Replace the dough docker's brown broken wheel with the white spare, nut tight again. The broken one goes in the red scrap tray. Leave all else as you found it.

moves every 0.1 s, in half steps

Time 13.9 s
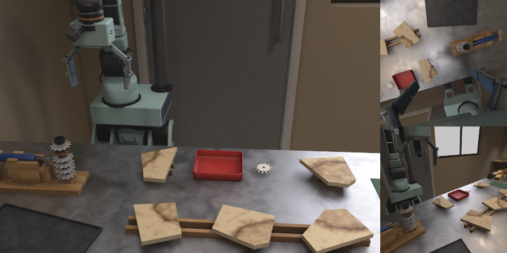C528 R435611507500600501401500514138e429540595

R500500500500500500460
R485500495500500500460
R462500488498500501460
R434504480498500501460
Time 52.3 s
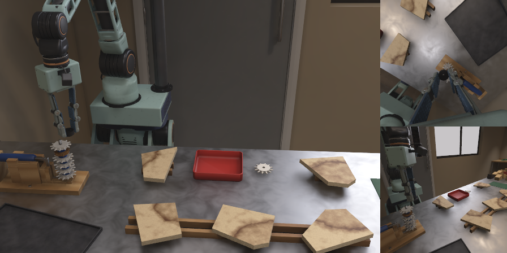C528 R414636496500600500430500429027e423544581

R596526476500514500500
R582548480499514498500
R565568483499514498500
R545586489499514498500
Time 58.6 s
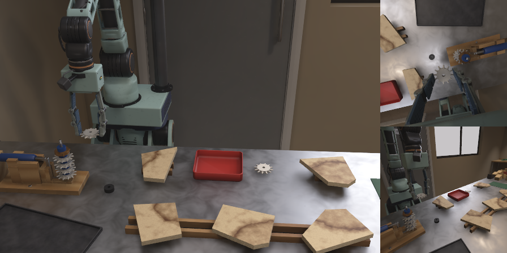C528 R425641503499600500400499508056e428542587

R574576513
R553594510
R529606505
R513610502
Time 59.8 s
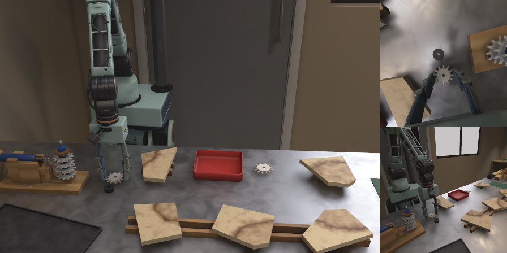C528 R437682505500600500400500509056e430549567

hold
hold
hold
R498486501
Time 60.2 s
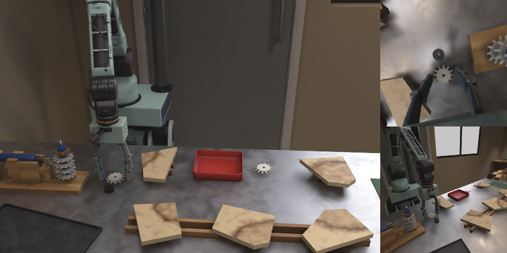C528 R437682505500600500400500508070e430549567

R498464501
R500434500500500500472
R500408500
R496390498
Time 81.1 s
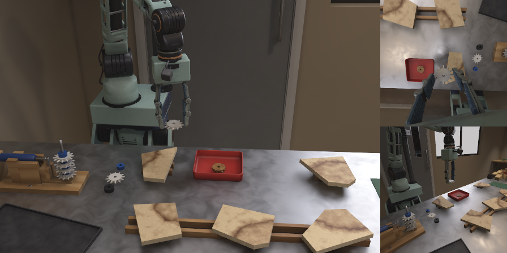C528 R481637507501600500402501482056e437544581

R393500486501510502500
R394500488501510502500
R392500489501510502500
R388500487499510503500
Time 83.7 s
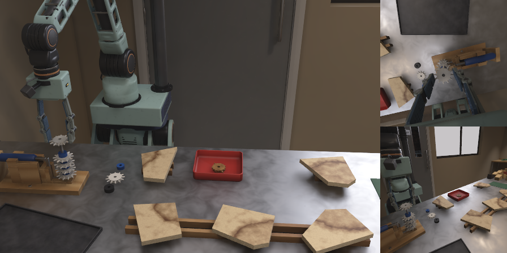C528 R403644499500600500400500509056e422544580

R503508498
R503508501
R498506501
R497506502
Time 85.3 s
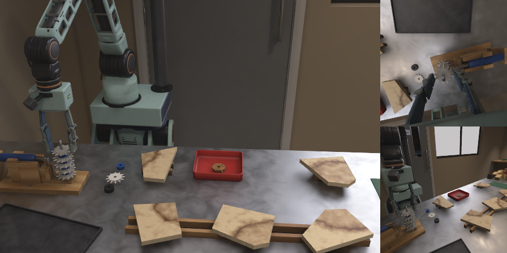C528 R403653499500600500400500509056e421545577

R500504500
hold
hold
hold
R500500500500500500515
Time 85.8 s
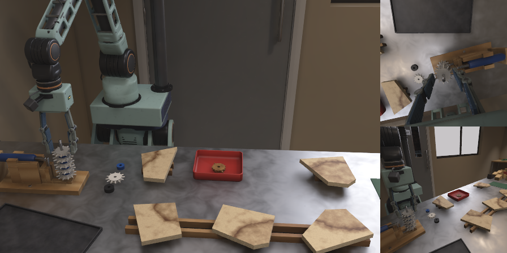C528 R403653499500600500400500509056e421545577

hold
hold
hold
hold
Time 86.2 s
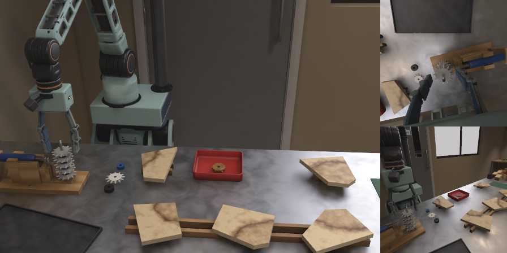C528 R403653499500600500400500509071e421545577

hold
R500490500
R500472500
R501446502
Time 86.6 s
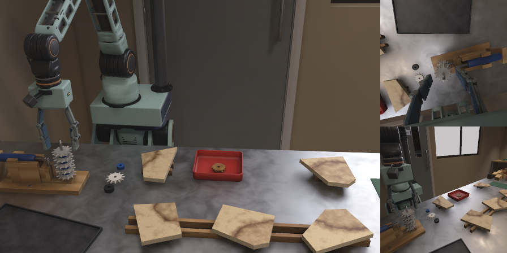C528 R403649499500600500400500509071e422545578

R505422504
R526426515500500500475
R559460534
R582494548
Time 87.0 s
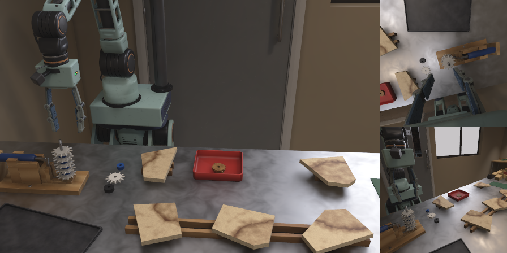C528 R412637504500600500400500509055e425542586

R586510552
R583522550
R579536548
R571554543
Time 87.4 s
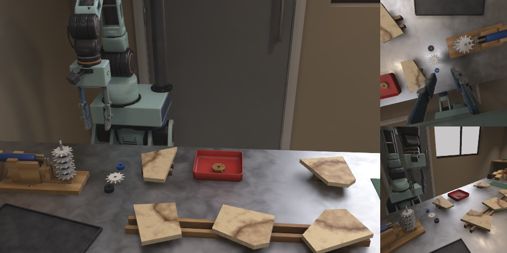C528 R430643515499600500400499509046e429540596

R560570536
R545582527
R532590518
R518592510
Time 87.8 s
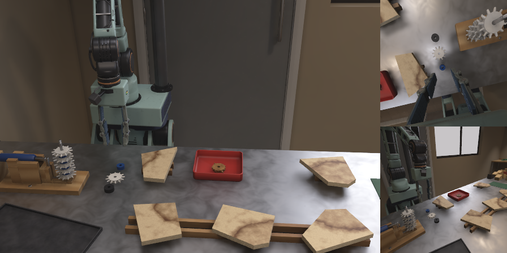C528 R439662520499600500400499509046e430541593

R509588504
R503568501
R500544500
R500522500
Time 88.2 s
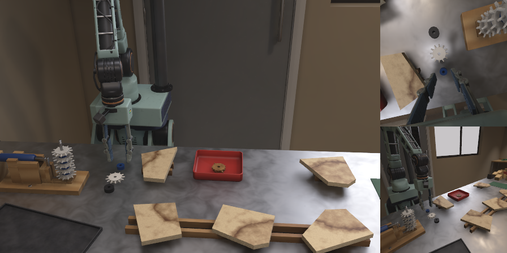C528 R439675520500600501400500509046e430543583

hold
R500500500
hold
hold
hold
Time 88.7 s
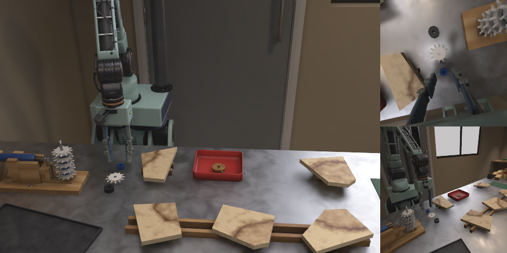C528 R439675520500600500400500509046e430543582

R500514500
R499528498
R499530498
R500522500
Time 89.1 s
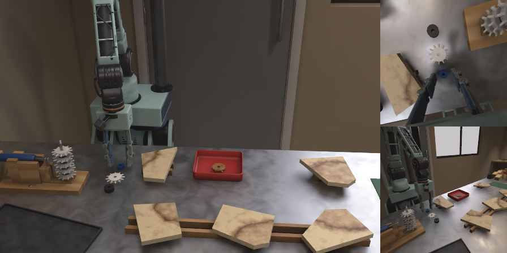C528 R439680520500600500400500509046e430544579

hold
R500502500
R500500500
R500500500499500498460
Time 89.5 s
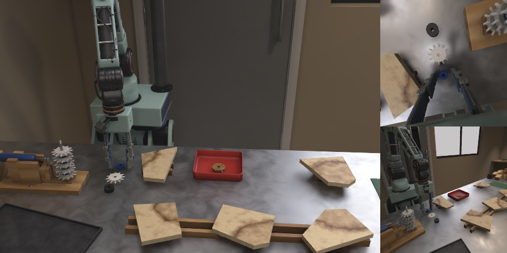C528 R439681520500600500400500509046e430545578

R500500500499500498460
R500500500500500500460
R500500500500500500463
R500500500
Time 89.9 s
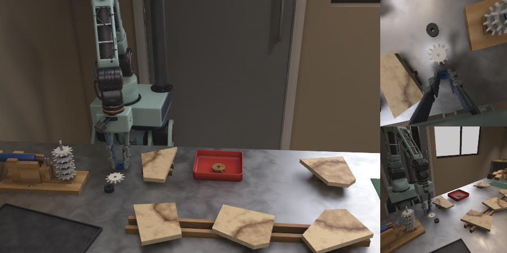C528 R439681520500600500400500509024e429545578

hold
hold
hold
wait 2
R500482500
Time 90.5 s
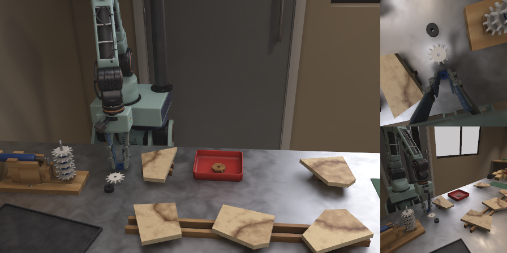C528 R439681520500600500400500509024e429545578

R500460500
R500430500
R497406499
R490394495
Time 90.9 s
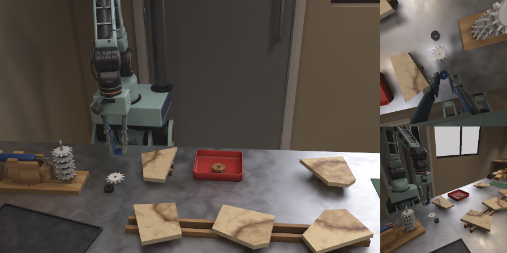C528 R439664520501600499400501509024e430541589

R482396490
R466402479
R450410472
R434428461
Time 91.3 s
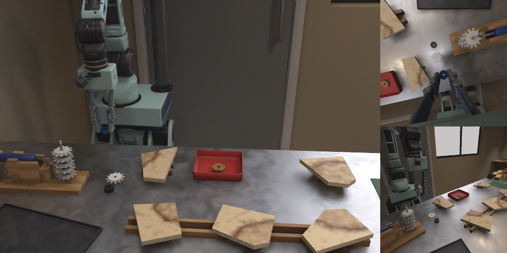C528 R431643515501600499400501509024e429540597

R421446452501500502500
R410466445
R409484443
R414498448
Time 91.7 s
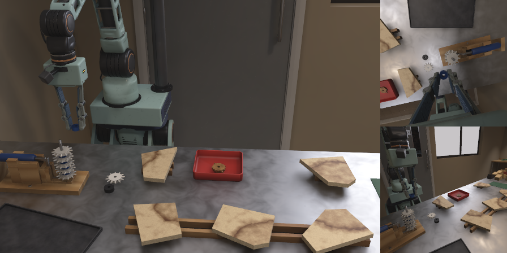C528 R412637504501600500400501509024e426542589

R422508454
R453518473
R482522490
R499514498
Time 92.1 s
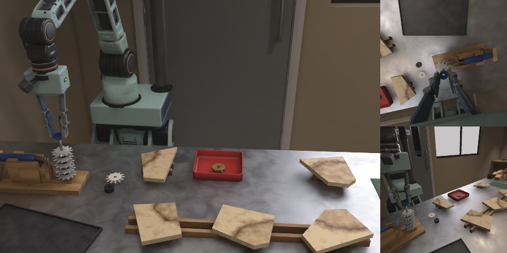C528 R403641499500600500400500509024e422544581

R502504499
hold
hold
R501510502
R501518502
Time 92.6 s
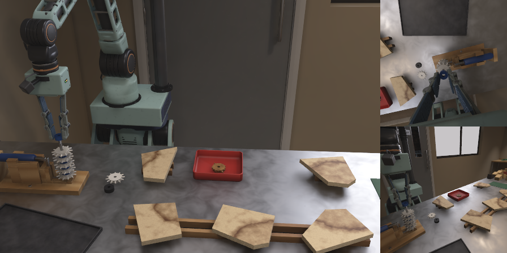C528 R403642499500600500400500509024e422544581

R500514500
hold
hold
hold
R502504499
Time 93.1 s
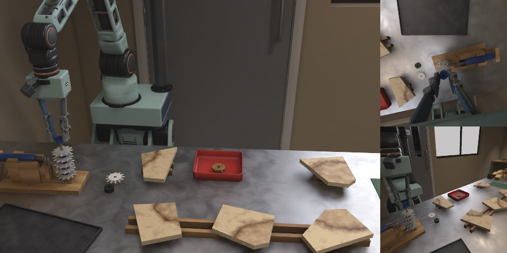C528 R403643499500600500400500509024e422544580

R504508500
R504508500
R502506499
R498506501
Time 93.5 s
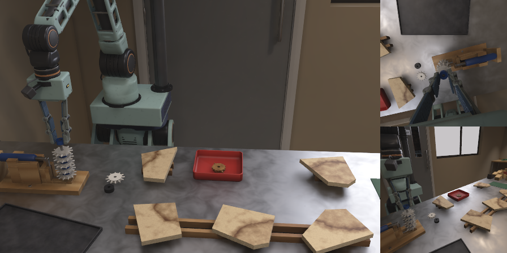C528 R404645499500600500400500509024e422544580

R496504500
R496506500
R494506501
R497508502
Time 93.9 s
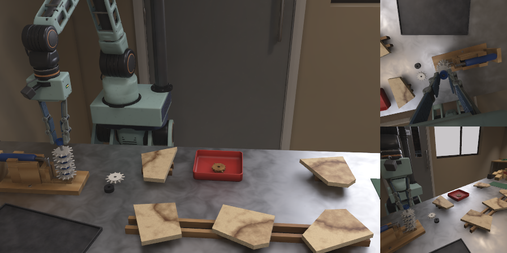C528 R403645499500600500400500508024e422544580

R500508500
hold
R502500499
hold
hold
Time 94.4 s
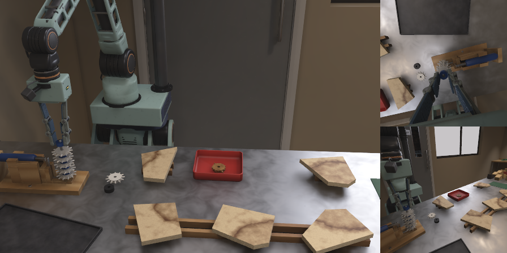C528 R403646499500600500400500509024e422544580

R500510500
R500520500
R500522500
R500516500
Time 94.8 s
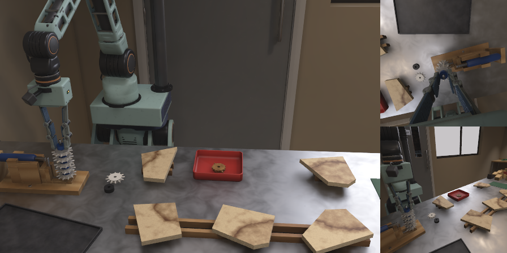C528 R403649499500600500400500509024e422545578

R500508500
hold
hold
R500500500500500500515
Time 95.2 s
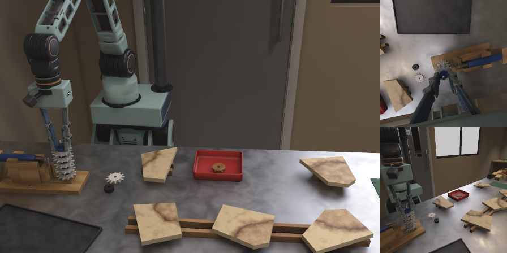C528 R403650499500600500400500509024e422545578

hold
hold
hold
R500496500
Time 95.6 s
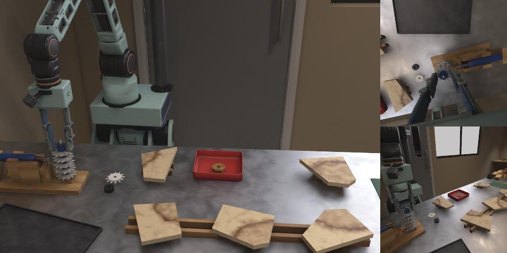C528 R403650499500600500400500509039e422545578

R500478500
R503458501
R519442505
R540438508500500500537
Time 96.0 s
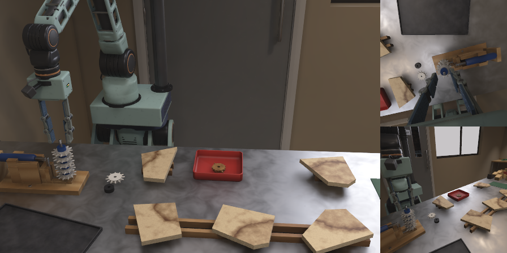C528 R405642499500600500400500509039e423544581

R569460514
R591492519
R600522521
R594538519
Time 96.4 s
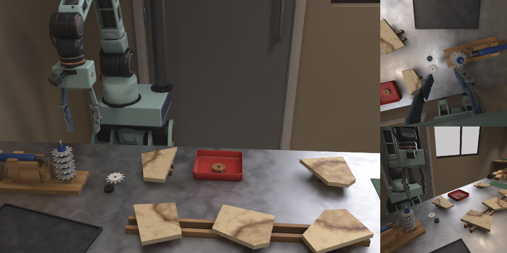C528 R423639503500600499400500509072e427542587

R579560515502500499500
R561580512
R539596506
R521600504
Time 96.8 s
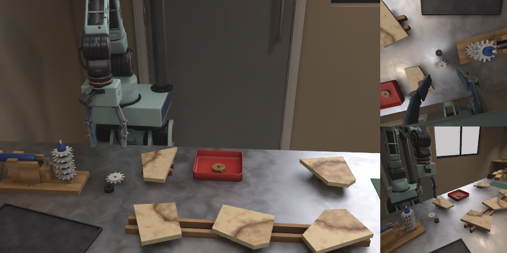C528 R436655505499600500400499509076e429543582

R508596502
R503590501e491518451
R499562498
R499536498
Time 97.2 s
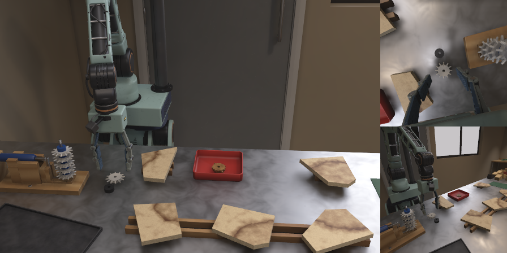C528 R437674505500600501400500509076e428547572

R500514500
hold
hold
R501514502500502500500
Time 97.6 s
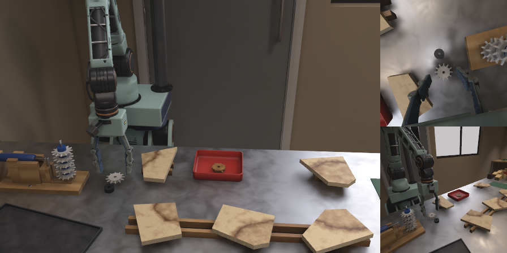C528 R437676505500600500400500509076e428547571

R501528502500506500500
R501530502
R501522502
hold
